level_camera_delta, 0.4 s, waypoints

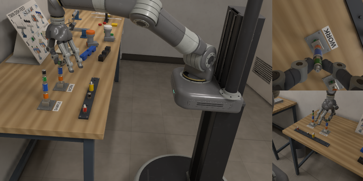R -308 524 1204, 0 100 0, 86 0 -51, 10, tips 0 -18 176, 30 97 176, 0 16 178, -30 97 176. Base. Camera 1541, 4 48 88, 100 -8 0

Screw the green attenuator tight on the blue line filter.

R501500500500488500505t500497500i500500500m500503500r500500500 B500500500
